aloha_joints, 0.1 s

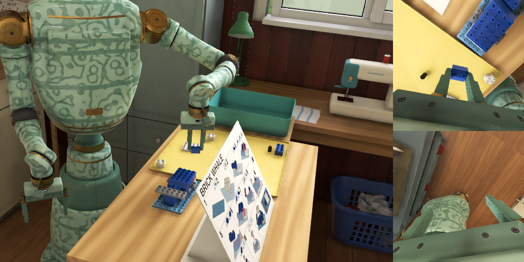R joints 3 -1 -6 96 36 -114 43, 358 -203 713, 0 0 -100, 0 -100 0, 110. L joints 45 59 -54 117 102 -113 69, 389 296 909, -1 1 -100, -31 -95 0, 30. Torso joints 367. Base. Camera 1562 -251 1579, -82 38 -43, 39 92 7
[0.791, 1.034, -0.946, 2.045, 1.781, -1.973, 1.196, 0.28, 0.052, -0.023, -0.098, 1.672, 0.630, -1.994, 0.754, 1.00, 0.367, 0.000, 0.000, 0.000]

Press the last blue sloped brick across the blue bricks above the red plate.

[0.850, 0.876, -0.975, 1.925, 1.758, -2.039, 0.997, 0.19, 0.052, -0.023, -0.098, 1.671, 0.631, -1.993, 0.753, 1.00, 0.367, 0.000, 0.000, 0.000]
